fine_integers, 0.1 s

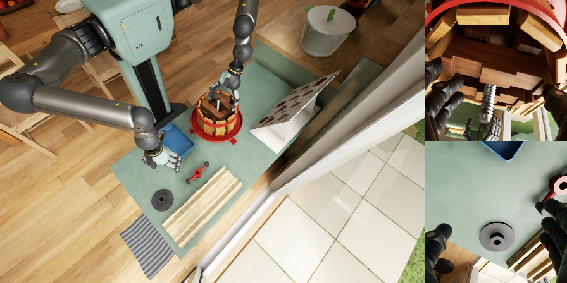R 545 -299 135, 0 0 -100, 77 64 0, 108, tips 0 -63 145, 23 62 146, 0 62 146, -23 62 147. L 514 78 198, 0 -41 -91, 98 18 -9, 93, tips 0 63 145, 23 -63 146, 0 -47 147, -23 -48 147. Base. Camera 883 -359 912, -31 33 -89, 70 71 2
54499,-29907,13475,13317,28422,50,10780,0,-6337,14474,2303,6232,14634,0,6214,14648,-2303,6198,14699,51397,7762,19776,17947,21979,-4770,9287,0,6330,14466,2303,-6326,14588,0,-4727,14727,-2303,-4756,14749,0,0,0

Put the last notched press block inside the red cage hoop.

54493,-29913,13496,13315,28425,58,10817,0,-6342,14469,2303,6222,14632,0,6221,14641,-2303,6231,14692,51390,7798,19196,17960,21994,-4762,7733,0,5308,14641,2303,-4674,14828,0,-4694,14727,-2303,-4813,14731,0,5,2
